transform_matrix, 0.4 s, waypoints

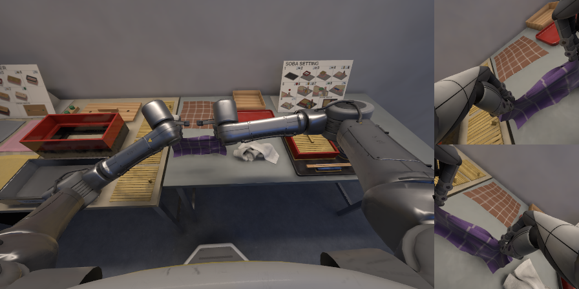R 619 -33 937, -4 0 -100, 100 0 -4, 0, tips 17 42 135, 27 52 135, 6 52 135, -12 52 131. L 619 149 936, -4 0 -100, -100 0 4, 0, tips 16 -38 135, 26 -51 135, 7 -54 137, -11 -51 132. Base. Head -3 50. Camera 132 -3 1451, 64 -3 -77, -5 -100 0
right matrix: -0.001 0.999 -0.036 0.619 1.000 0.001 0.000 -0.033 0.000 -0.036 -0.999 0.937; gripper: 0.000; thumb: 0.017 0.042 0.135; index: 0.027 0.052 0.135; middle: 0.006 0.052 0.135; ring: -0.012 0.052 0.131
left matrix: 0.000 -0.999 -0.039 0.619 -1.000 0.000 0.002 0.149 -0.002 0.039 -0.999 0.936; gripper: 0.000; thumb: 0.016 -0.038 0.135; index: 0.026 -0.051 0.135; middle: 0.007 -0.054 0.137; ring: -0.011 -0.051 0.132
base: 0.000 0.000 0.000
head: -0.051 0.873

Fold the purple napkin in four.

right matrix: 0.000 0.994 -0.112 0.660 1.000 0.001 0.009 -0.033 0.009 -0.112 -0.994 0.919; thumb: 0.020 0.066 0.125; index: 0.022 0.040 0.130; middle: 0.005 0.046 0.132; ring: -0.012 0.052 0.132
left matrix: -0.002 -0.994 -0.112 0.660 -1.000 0.001 0.005 0.150 -0.005 0.112 -0.994 0.919; thumb: 0.019 -0.063 0.126; index: 0.021 -0.039 0.130; middle: 0.006 -0.045 0.132; ring: -0.011 -0.052 0.132
head: -0.050 0.873
